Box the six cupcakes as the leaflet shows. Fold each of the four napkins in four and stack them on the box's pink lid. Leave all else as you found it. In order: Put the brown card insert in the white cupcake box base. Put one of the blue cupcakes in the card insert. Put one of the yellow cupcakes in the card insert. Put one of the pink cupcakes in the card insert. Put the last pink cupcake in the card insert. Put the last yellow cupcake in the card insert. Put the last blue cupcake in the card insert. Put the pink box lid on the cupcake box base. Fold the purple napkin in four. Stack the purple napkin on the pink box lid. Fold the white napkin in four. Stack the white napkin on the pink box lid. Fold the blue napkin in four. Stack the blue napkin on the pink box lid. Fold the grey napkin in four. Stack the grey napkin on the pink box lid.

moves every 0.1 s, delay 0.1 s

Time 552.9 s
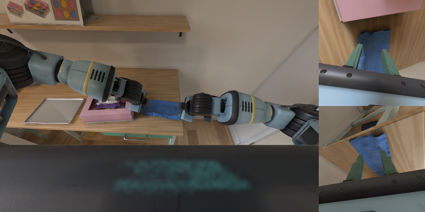C552 R529623334486588545464538415054e611573290 L474622344501593537531464588058e409532307 E500552

R494493500493509506500 L506492507492513502500
R494494500494511504500 L506494507493514501500
R494494501496512503500 L506495508493514501500e504498501
R493495502497513504500 L506497509493514501500e506500502
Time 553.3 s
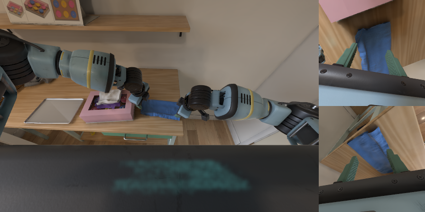C552 R526620334486591540448528419066e608574292 L476619347505596526549475583066e411531307 E500552

R494497502497513504500 L507498509493514500500
R492498502496512503500 L508498508493514500500
R492498503496512503500 L508498508494514500500
R491498503497513503500 L508499509494514500500
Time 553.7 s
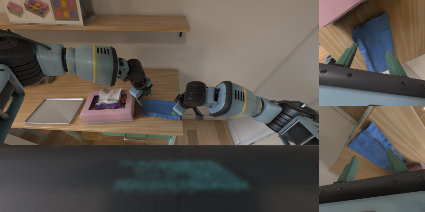C552 R523619335489592537432521429066e603576294 L480618351509599514566483573066e414534308 E500552

R491498503497513503500 L508499509493514500500
R490498503497513503500 L508499509493514501500
R490499503497513504500 L507499510494514501500
R490499503496512504500 L508499509494514500500
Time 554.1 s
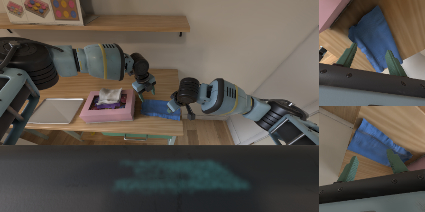C552 R519618336492593535418514444066e597578297 L483617356509600502580491559066e420539310 E500552

R491498504496512503500 L508499509493514500500
R490498503497513503500 L507499509493514500500
R491498503497513503500 L507499509493514500500
R491498503497512504500 L507498509494514500500
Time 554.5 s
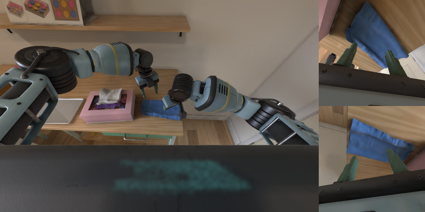C552 R515617338494595532409507460066e591579299 L487616360508599489591497541066e430544312 E500552

R491499503497512504500e488500505 L507499508494513500500
R492499503497512503500 L506499507494512500500
R492498503497510502500 L505500507495511500500
R495498502498507502500 L503499505497508500500
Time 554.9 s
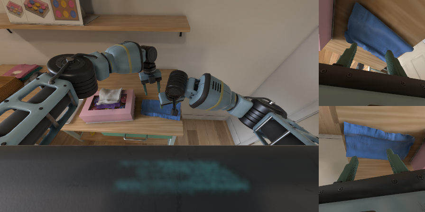C552 R511617339495596528403501477066e586579300 L489616364505598479597500524066e445549311 E500552

R497500500499504501500 L502500502498504500500
hold
R499500500
L500500501
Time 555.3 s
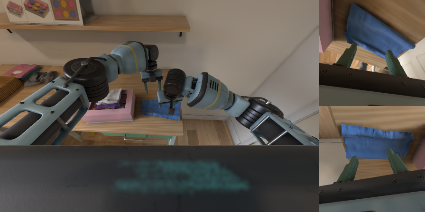C552 R510617339495596527402500480066e585580301 L490615364505597477598500520066e449550311 E500552

hold
hold
R500499500
R500498500 L500499500
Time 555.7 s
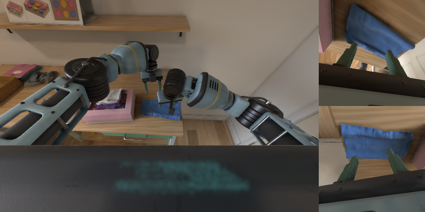C552 R510616339495596528402500480066e584580301 L490615364505597478598500520066e450550311 E500552

Re501503503 L500498500e493495505
Re501507506 L500498501501501500500e486495509
R500500500e501510509 L499499501e483499512
Re500511511 Le482499512
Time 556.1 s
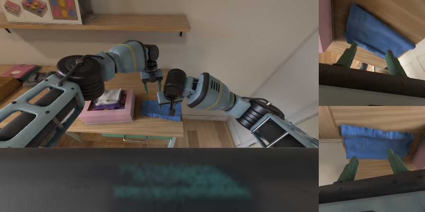C552 R510614335495596527402500480066e585580299 L490613361504597478598500519066e445547310 E500552

Re499514512 L500496501e483500513
Re499516513 Le484503513
Re498517515 Le484505512
Re497518515 Le486507510
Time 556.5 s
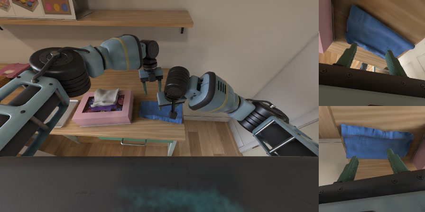C552 R510606327495596527402500480066e584579296 L490605352504597478598500520066e437540307 E500552

Re496518514 Le489508509
Re495516513 Le491508508
R501499500500500500500e495516512 Le493510507
R501500500e496514512 Le494511506
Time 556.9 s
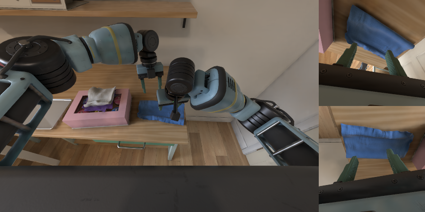C552 R510595320495596528402500480066e582576295 L490594345504597478598500520066e433534303 E500552

Re498507513 L500500500e496511505
R499500500e500501513 Le496510505
Re501499512 Le497510504
Re501500511 Le498512503
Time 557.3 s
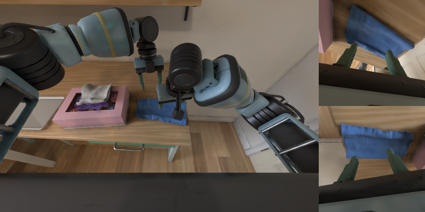C552 R510585315495596528402500480066e581567295 L490584340505597478598500520066e431528300 E500552

Re501501510 L500501500e500511503
R500500500e500503509 Le500510502
R500500499e500502506 Le500509501
R500501499e500501504 Le500506501
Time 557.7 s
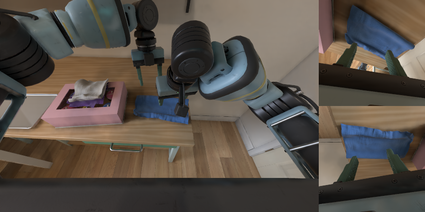C552 R510576312495596528402500480066e581559296 L490575337504597478598500520066e430524298 E500552

Re501499503 L500500500
L500503499499500501500
hold
hold
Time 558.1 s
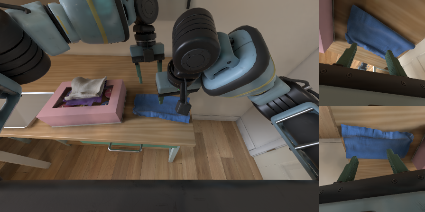C552 R510573311495596528402500480066e581556296 L490572336504597478598501520066e431522297 E500552

hold
hold
hold
R501501500499498500500 L499501499500499500500
R502501500499496500500e506495499 L498501498501496500500
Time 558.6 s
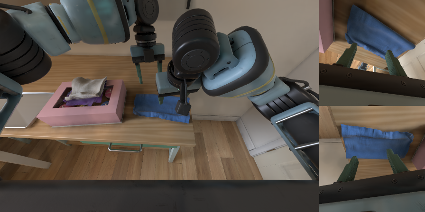C552 R510574311494596527402500479066e582556296 L490573336504597478598501520066e430523297 E500552

R503502499499494499500e512489499 L497502497501493500500
R505502498499491499500e515486498 L495503495501490501500
R506503498498488499500e517486497 L494503493502488501500
R507503498497487499500e517486496 L493503492503486501500
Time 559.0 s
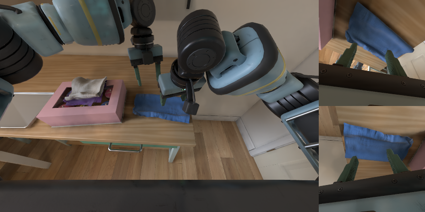C552 R512574311492597524406501466066e588550295 L488574334506598481594501534066e424521296 E500552

R507503497497486498500e515486496 L492504492502486501500
R507503497497486498500e516486495 L492504492502486502500
R508504498497486499500e516488494 L493504492502485502500
R508503498498487499470e513493495 L493504492502485501460
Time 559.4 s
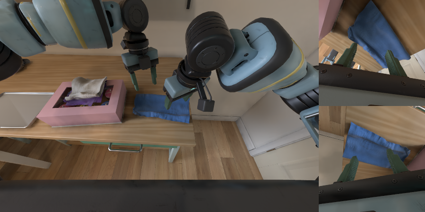C552 R516576310490598518415501447066e595545293 L484576330508599486584501554066e417520295 E500552

R507504497498487498500 L493506492502486501500
R507504498497486498500 L493506492502486501500
R507505498497486499500 L494505492502486501500
R507506498497487499500 L495506492502486502500
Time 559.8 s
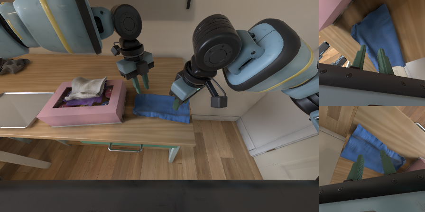C552 R519578308489599512428500431036e598545291 L481578326509599491570500571026e411518292 E500552

R506507498498486498500 L495507492502486502500
R506508498498486497500 L495509491501486502500e493496496
R506510499499486497500 L495510491501486502500e494495496
R507510499499486497500 L495510490500486502500e495497497
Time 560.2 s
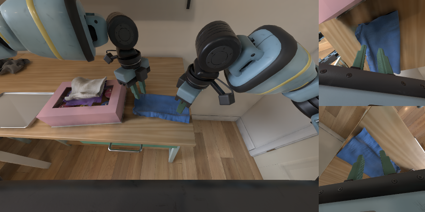C552 R521581308490599506444500417036e600547290 L479582322507600496553500585026e408517291 E500552

R506511499499486497500 L496510490500485502500e496496497
R505512499499486497500 L497512490501485503500e497498498
R505512499499486497500 L497512490501486503500e498499499
R505513499499487497500 L497513490500486502500e498499499
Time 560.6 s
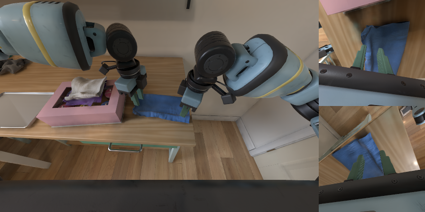C552 R524586307494600503464500407036e601550290 L478586318504600498533501594026e406516290 E500552

R505513499499487497500 L496512491500486502500
R505513499499486497500 L496512491501486502500
R504511499499487497500 L497510491501487502500
R504509500499490497500 L498509493500489502500
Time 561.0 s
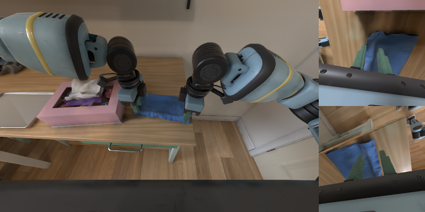C552 R526592307498600500483500401036e601552289 L476592314502600500513500599026e406515289 E500552

R503506500500493498500 L499507495500492501500
R501504500500496499500 L499504497500495501500
R500502500500498500500
R500501500
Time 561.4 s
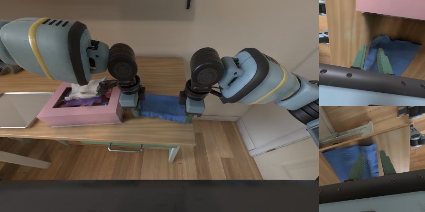C552 R527594307500600500491500400036e601553289 L475594312500600500504500600026e406516290 E500552

L500501500
hold
hold
hold
R500502500500500500494 L500502499500500500497
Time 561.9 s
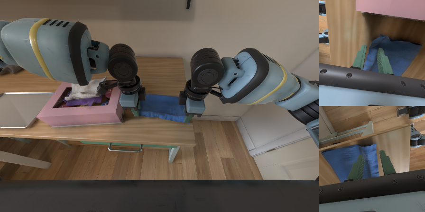C552 R527594307499600500491500400036e601553289 L475594312500600500504500600026e406516290 E500552

R500505499 L500504499
R501507499500501499500 L499507500
R501509499 L499509500501501500500
R501509499 L499510499
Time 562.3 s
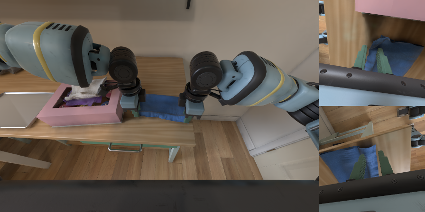C552 R527597306500600500490500401030e601554289 L475596312500600500505500600023e406517290 E500552

R501509499500501500500 L500509499500501500500e501501501
R501507499 L500507499
R501506499 L500505500
hold
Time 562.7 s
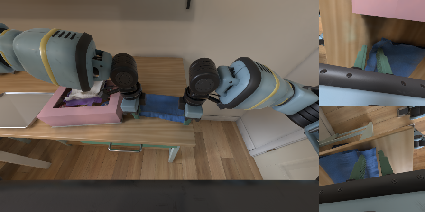C552 R527600306500600500489500401030e602556288 L475600312500600500506500600023e406518291 E500552

L500501500
hold
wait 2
R500502500 L500501500
R500503500 L500503500
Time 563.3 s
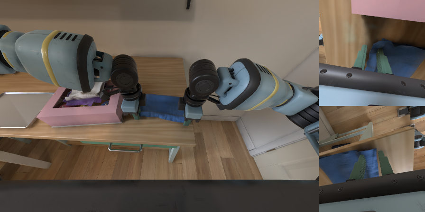C552 R527601306500600500489500401030e602556288 L475600312500600500506500600023e406518291 E500552

R500503500 L500503500
R500502500 L500503500
R500502500 L500503500
R500503500
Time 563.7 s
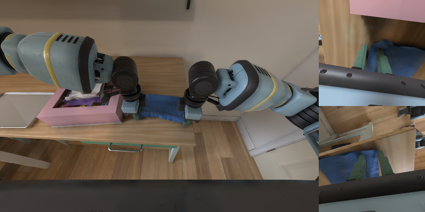C552 R527602306500600500489500401030e602557288 L475602312500600500506500600023e407519291 E500552

R500503500 L500502500
R500502500 L500503500
R500502500 L500503500
R500503500 L500503500
hold
